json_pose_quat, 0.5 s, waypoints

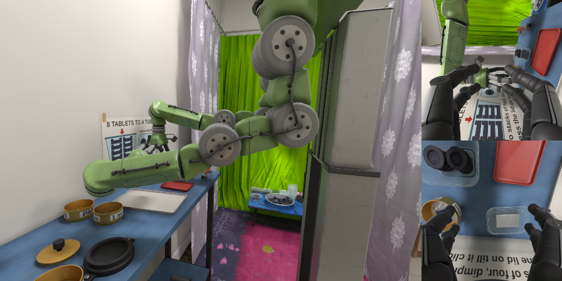R 583 -120 84, 0 0 -100, -10 100 0, 116, tips 19 -66 147, 18 66 147, -18 66 147, -18 -66 147. L 488 59 164, 0 -100 0, 0 0 -100, 39, tips 18 27 147, 18 -27 147, -18 -27 147, -18 27 146. Base. Camera 99 698 338, 27 -95 -15, -96 -28 3
{"right": {"position": [0.583, -0.120, 0.084], "rotation": [0.000, 0.050, -0.999, 0.000], "gripper": 0.116, "thumb": [0.019, -0.066, 0.147], "index": [0.018, 0.066, 0.147], "middle": [-0.018, 0.066, 0.147], "ring": [-0.018, -0.066, 0.147]}, "left": {"position": [0.488, 0.059, 0.164], "rotation": [0.002, 0.000, -0.706, 0.708], "gripper": 0.039, "thumb": [0.018, 0.027, 0.147], "index": [0.018, -0.027, 0.147], "middle": [-0.018, -0.027, 0.147], "ring": [-0.018, 0.027, 0.146]}, "base": [0.000, 0.000, 0.000]}

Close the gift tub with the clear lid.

{"right": {"position": [0.623, -0.073, 0.076], "rotation": [0.000, 0.066, -0.998, 0.001], "gripper": 0.118, "thumb": [0.019, -0.067, 0.147], "index": [0.018, 0.067, 0.147], "middle": [-0.018, 0.067, 0.147], "ring": [-0.018, -0.067, 0.147]}, "left": {"position": [0.488, 0.060, 0.164], "thumb": [0.018, 0.027, 0.146], "index": [0.018, -0.027, 0.146]}}
